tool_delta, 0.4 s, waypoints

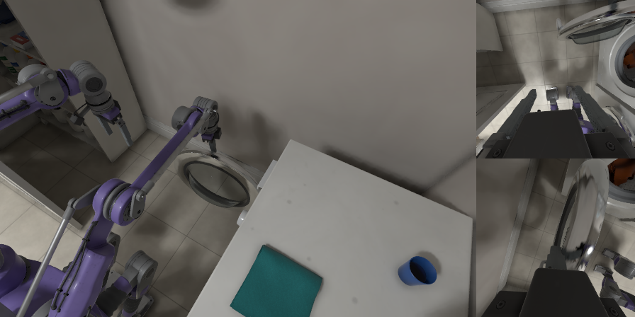R -72 893 651, 8 100 -3, -25 -1 -97, 0. L -372 696 558, 0 100 0, 87 0 -49, 80. Camera 1527, 3 82 57, 100 -3 0

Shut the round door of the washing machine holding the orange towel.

R494652501452520497500 L500500500
